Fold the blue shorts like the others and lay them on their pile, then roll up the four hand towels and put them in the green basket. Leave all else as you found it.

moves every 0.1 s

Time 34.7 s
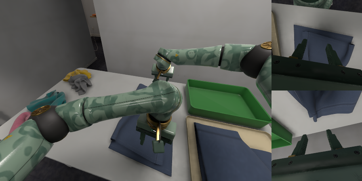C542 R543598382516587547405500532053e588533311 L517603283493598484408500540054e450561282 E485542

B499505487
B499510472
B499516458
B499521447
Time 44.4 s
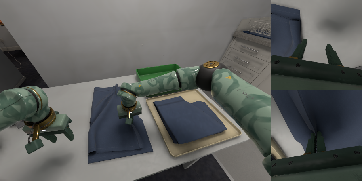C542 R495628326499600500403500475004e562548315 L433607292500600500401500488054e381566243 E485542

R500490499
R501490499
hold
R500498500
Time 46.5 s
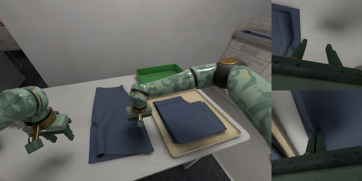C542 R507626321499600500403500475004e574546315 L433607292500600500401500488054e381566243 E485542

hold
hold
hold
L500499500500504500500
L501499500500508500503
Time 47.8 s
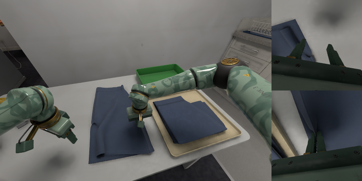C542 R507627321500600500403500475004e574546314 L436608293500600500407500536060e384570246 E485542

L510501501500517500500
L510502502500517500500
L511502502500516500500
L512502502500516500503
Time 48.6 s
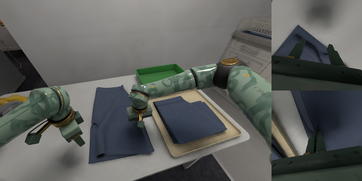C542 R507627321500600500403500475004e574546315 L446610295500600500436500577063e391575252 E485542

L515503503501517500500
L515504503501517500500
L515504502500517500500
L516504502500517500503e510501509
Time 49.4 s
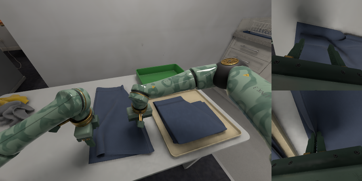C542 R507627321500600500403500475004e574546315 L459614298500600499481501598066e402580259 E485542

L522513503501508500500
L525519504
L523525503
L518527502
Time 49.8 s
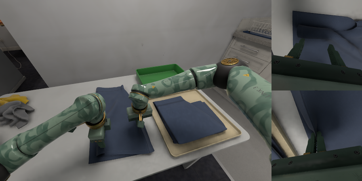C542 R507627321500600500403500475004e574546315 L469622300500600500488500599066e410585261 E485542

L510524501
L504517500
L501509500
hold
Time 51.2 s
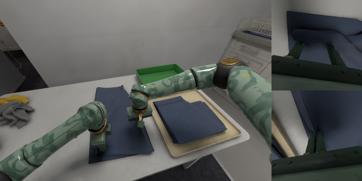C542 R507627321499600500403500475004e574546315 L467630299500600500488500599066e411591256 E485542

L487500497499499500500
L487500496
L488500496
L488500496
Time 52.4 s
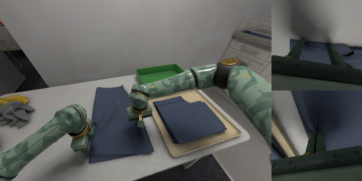C542 R507627321499600500403500475004e574546315 L451630296501600500487501599066e399590246 E485542

L487499496
L488500497
L491500498
L494500498
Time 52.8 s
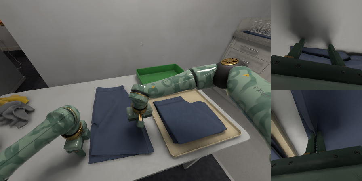C542 R507627321499600500403500475004e574546315 L446630294501600500487500599066e396589243 E485542

hold
L499499499
hold
hold
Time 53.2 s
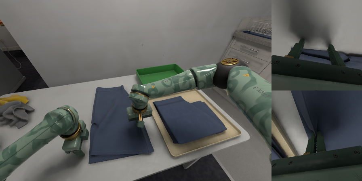C542 R507627321500600500403500475004e574546315 L445630294500600499487501599066e395589243 E485542

R500500499500500500516 L499499500
R500501499500500500540 L498499500501501501500
R500500500500500500540 L496496500
R501498500500500500519 L494493500500500500507
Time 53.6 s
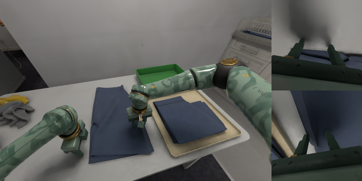C542 R507627321499600500403500475056e574546315 L444629294500600500488500599066e395589243 E485542

R502490500 L490487501500500500500
R503483500500500500505 L488482503500500500511
R504479500 L487479505
R505478501500500500506 L487479506500500500513e493487505
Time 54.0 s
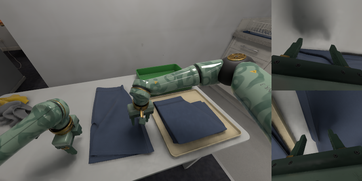C542 R508620321499600500403500474067e576542314 L438622296500600500488500599079e391583244 E485542

R506481502 L488481508
R506484503500500500507 L490483510
R507486505 L490484513
R508488507500500500506 L490485516500500500503
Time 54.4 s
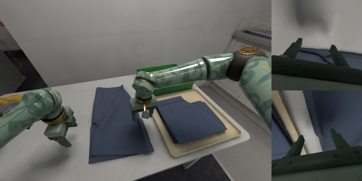C542 R511613323499600500403499474080e580538314 L434614301500600500488500599082e389578246 E485542

R509489510 L491487518
R510490511500500499503 L493488519
R508492508 L495490517
R506495506500500500500 L496494512
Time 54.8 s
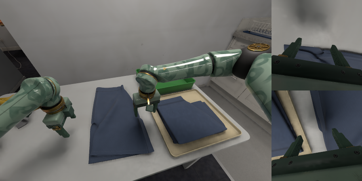C542 R515610327500600500403500474083e582535313 L431610309500600500488500599082e390574251 E485542

L498497506
R501499501
hold
hold
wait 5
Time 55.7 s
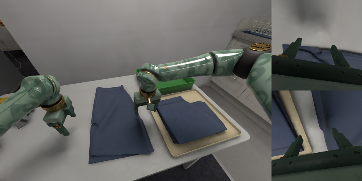C542 R515609328499600500403500474083e583535312 L431609310500600500488500599082e391574252 E485542

R499500501499504500500 L502499501
R497500502499508501500 L504499503500500499500
R496500503498512501500 L506500506500499498500
R495500503498515501497 L507500507501499498500e508506505
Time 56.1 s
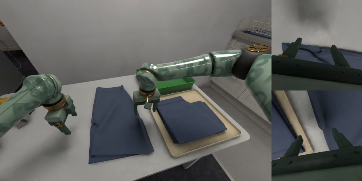C542 R514610329499600498401498485083e583536313 L432610311501600500487500599082e392574253 E485542

R494500504498517501500 L508500508501499498500
R494500503498517502500 L509501507500500498497
R494500503498517502500 L509501507500500497500
R494500504498517502500 L509500507501499497500
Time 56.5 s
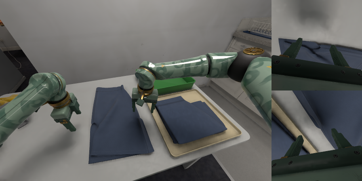C542 R511610330495600496401496510080e581538313 L436610315505600500487500599079e395576256 E485542

R494501504498517501500 L508501507501499497500
R494502503498517501500 L509501507
R493501503498518502497 L509502507501499498500
R493501503498517502500 L509502507501499497500
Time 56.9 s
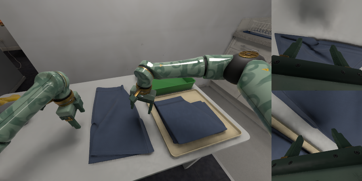C542 R509610332492599494407495536077e580541313 L440610318508600501486500599079e399577258 E485542

R493502503498517502500 L509502507500500497497
R493502503498517501500 L509502507501500497500
R493503503498517501500 L509502507501499498500
R493503503498517502500 L508503507501499498500
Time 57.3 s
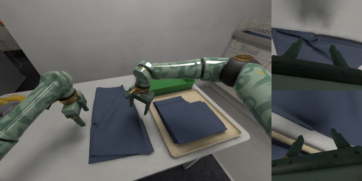C542 R506612334488599493419495559077e579543314 L443612321512599502485500599076e402579260 E485542

R493503503498517502497 L509503507501500498500
R493503503498517502500 L509504506500499497500e511507503
R492503502498517502500 L509504506500499497497
R492504502498517501500 L509504506501499498500
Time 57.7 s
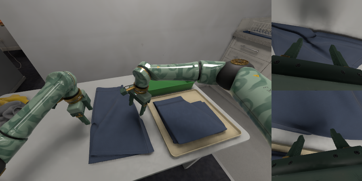C542 R502613335484598493437495577074e578547314 L447614324516599502484501599075e406581261 E485542

R493505502498517501500 L510504507501500498500
R493504503498517502500 L509505506501500497500
R493505502498517502497 L509506506501499497500
R492505502498517502500 L509506506501499498500
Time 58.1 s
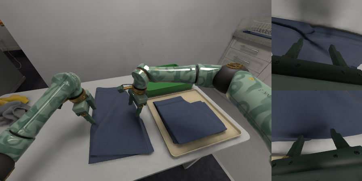C542 R499615336480598494459497591070e577550314 L451616327520598503483500599073e410583262 E485542

R492505502498517502500 L510506506501499498500
R492508502498516501500 L509508506500499498497
R492514502499512501500 L509513506500500498500
R493519501499506501500 L508519505
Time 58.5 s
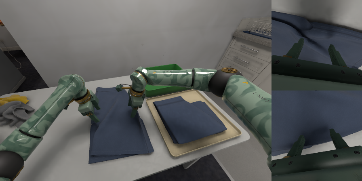C542 R496620338477597496481500598071e575554314 L455620330523597503482501598070e415585263 E485542

R495520501 L507521504
R496517500 L505518502
R498510500501500500500 L502510501
hold
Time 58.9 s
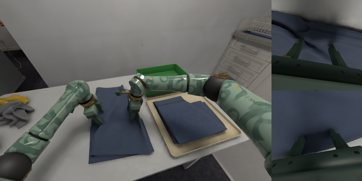C542 R494627338476597495482500598071e572558313 L457628331523597504483500598070e418588263 E485542

hold
hold
hold
R500501500 L500501499
R500503499 L501503499
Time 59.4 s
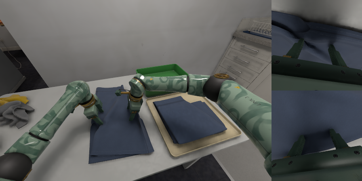C542 R494627338476597496482500598071e572558313 L457628331523597504483500598070e418588263 E485542

R500504499 L500503500
R500504500 L500503500
R500504500 L500503500
R500504499 L500504499
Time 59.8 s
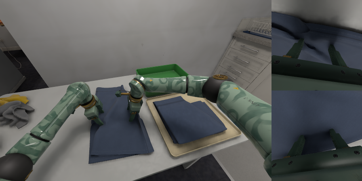C542 R494629338476597496482500598071e572559313 L457630331523597504483500598070e419589263 E485542

R500504499 L500504499
L500504500
L500504500
hold
R500504499
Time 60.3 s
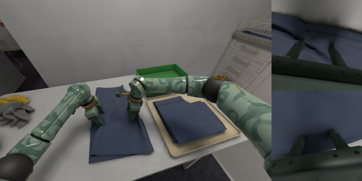C542 R494629338476597496482499598071e572560313 L457630332523597504483500598070e419589263 E485542

R500504499499500500490 L500504500500500500492
R500504499499500500490
hold
L500503499
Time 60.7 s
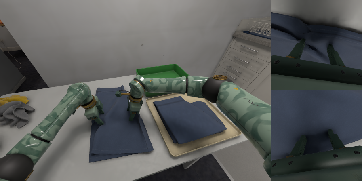C542 R494629338476597496482500598061e572560313 L457630332523597504483500598062e419589263 E485542

R500504499500500500493 L500503499500500500492
hold
hold
L499504500
R501503499499500499492 L499504500500500500492
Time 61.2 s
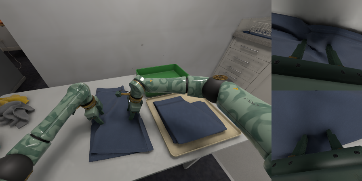C542 R494629338476597496482499598054e572560313 L457630332524597504483500598055e418589263 E485542

hold
R500504499500500500492 L500504500500500500492
hold
R501504499499500500490 L500503500500500501490
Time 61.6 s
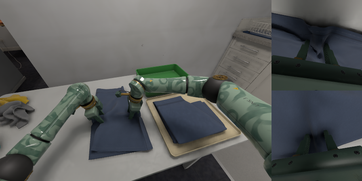C542 R494629338476597497482499598039e572560313 L457630332524597504483500598039e418589263 E485542

R500504500499500500490 L500504500500500501490
R500504500500500499493 L499504500500500500493
hold
R501504499499500500490 L499504499499500500491
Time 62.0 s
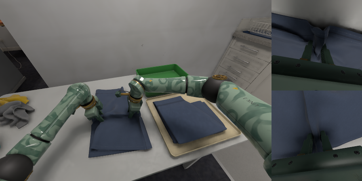C542 R494629338476597496482499598023e571560313 L457630332524597505483499598024e418589263 E485542

R501504499499500500490
R501504500500500500494 L499504500500500501493
hold
R501505500500500500494 L499504499500500500494
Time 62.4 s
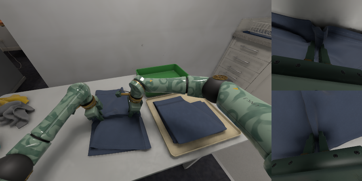C542 R494629338476597496482499598012e572560313 L457630332523597505483499598012e419589263 E485542

R501504500500500499494 L499504499499500500494
L499504499499500501495
L499504499499500501495
L499504499500500500495
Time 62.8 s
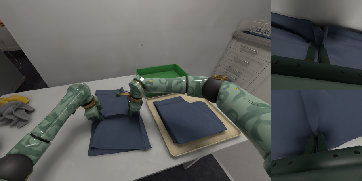C542 R494629338476597496482499598008e572560313 L457630332524597504483500598011e418589263 E485542

hold
R501505500
L499505499499500501500
R501504500
L499504499
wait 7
L499505499
R501505500
L499504499
R501504500
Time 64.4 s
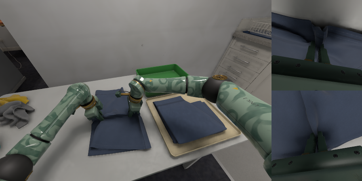C542 R494629338476597496482499598008e572560313 L457630332524597505482500598011e418589263 E485542

hold
hold
L499505499
hold
L499504499
R501505500
hold
hold
R501504500
L499505499
hold
hold
L499504499
R501505500
hold
R501504500
hold
L499505499
hold
L499504499
R501505500
hold
hold
R501504500
L499505499
hold
hold
L499504499
R501505500
hold
R501504500
L499505500
hold
L499504499
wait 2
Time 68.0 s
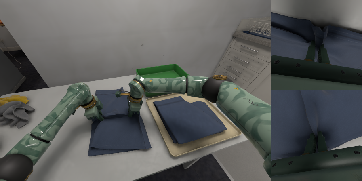C542 R494629338476597496482499598008e572560313 L457630332524597505482500598011e418589263 E485542

R501502500 L499501499
R501498500 L499498499
R501493500 L499493500
R500487500 L500487500
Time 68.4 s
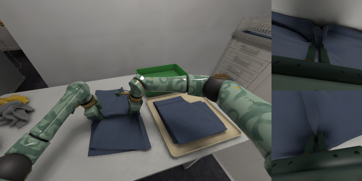C542 R494627338476597496482500598008e572559313 L457628331524597504482500598010e418588262 E485542

R500485500 L500485499
R500485500 L500485499
R500485500 L500485500
R501484500 L500484500
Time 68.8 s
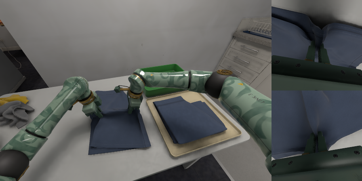C542 R494620338476597496482499598008e573555314 L457622331523597504482500598010e417586264 E485542

R501485499 L500485499
R500485499 L500485499
R500485500 L500485499
R500486500 L500485500
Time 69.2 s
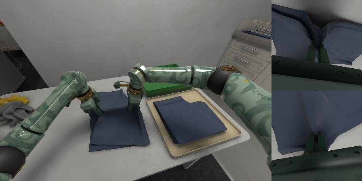C542 R494614338476597496482500598008e574552314 L457615331523597504482500598010e415583265 E485542

R500489500 L500488500
R500492499 L500492499
R500496499
L500498499
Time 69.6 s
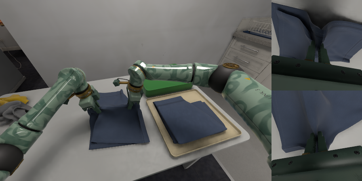C542 R494611338476597496482500598008e574550314 L457613331523597504483500598010e414580266 E485542

hold
hold
hold
L500499500
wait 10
R501493499 L500494499
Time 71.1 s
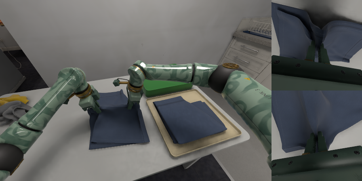C542 R494611338476597496482500598008e574550314 L457612331523597504483500598010e414580267 E485542

R501486500 L500487499
R500479500 L500479500
R500475500 L500475500
R500473500 L500473500
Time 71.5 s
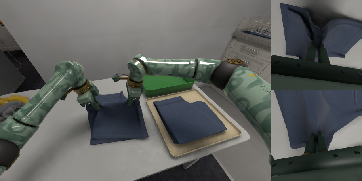C542 R494604338476597496482500598008e574545314 L457605332523597504482500598010e413576269 E485542

R500473500 L500473500e497485506
R500473499499501500500 L499473500
R500474500 L500474501
R500475500500500500500 L500475501
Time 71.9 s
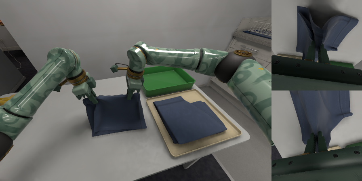C542 R494592338476597496483500599008e574539315 L457594332523597504483500598010e411568271 E485542

R500475499 L500475501
R501476499 L499475501
R500477500 L499476502
R500477500 L499477502
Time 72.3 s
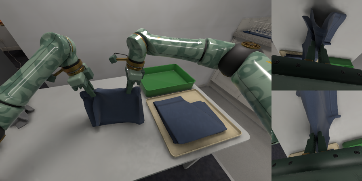C542 R494582338476597496482500598008e574534314 L457584333523597504482500598010e410560274 E485542

R500478500 L500478502
R500479500501500500500 L500478502502500500500
R500480500503500501500 L499478503503499500500e501490502
R499480503506499501500 L498479504506499501500
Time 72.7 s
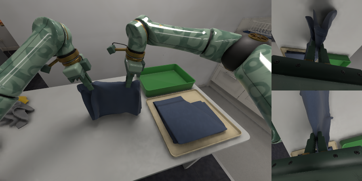C542 R494574338476597498482498598008e574529314 L457575334523597506482498598010e410554275 E485542

R499480506509499502500 L498480507509499502500
R498481509510498502500 L497480509511498502500
R498481512511498502500 L497480511511498502500
R496481515511499503500 L496481513511499503500
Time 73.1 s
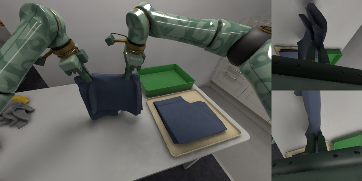C542 R493566342473596511480484597008e575525313 L456567338520596521480483597010e410552275 E485542

R496482516511499503500 L496481514511499503500
R496482519511498502500 L496481515511499503500
R495482521511498502500 L495481516511498502500
R494483523511499503500 L495481518511498502500
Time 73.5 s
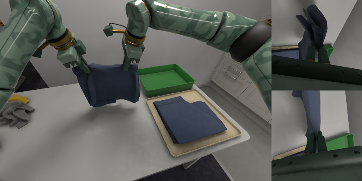C542 R491558350469592525479468592008e574522312 L454559345516592535479468592010e412551277 E485542

R494483524511499503500 L494482519511498503500e510502504
R494483525511499502500 L494482520511499503500
R493484526511499502500 L494483520511499503500
R493485527511498503500 L494483521512498503500
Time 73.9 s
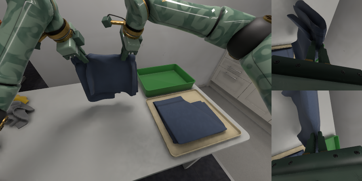C542 R488551361465586538479453586008e572520312 L451552354512586549479454586010e416551278 E485542

R493486526510498503500 L494484520512498502500
R495489522509499502500 L495487516509499502500
R497493515506500501500 L496491511507499501500
R499496507504500501500 L498495506
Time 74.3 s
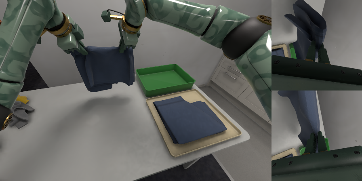C542 R485547371462580547479443579008e569520312 L449547361509579561479442579010e418550279 E485542

hold
hold
hold
hold
